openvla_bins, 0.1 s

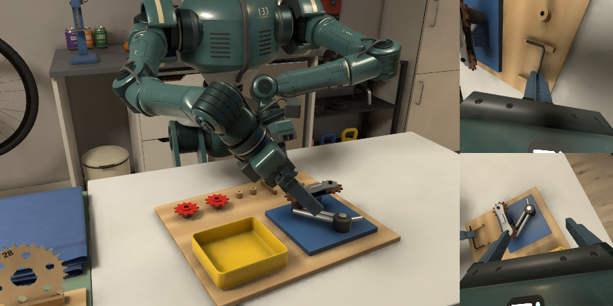R 120 61 695, 66 62 42, 20 40 -90, 110. L 129 50 966, 24 97 -5, -39 14 91, 3. Base. Camera 1271, -1 -91 -41

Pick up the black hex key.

128 128 128 128 128 128 255 128 125 127 128 128 128 1 128 128 128
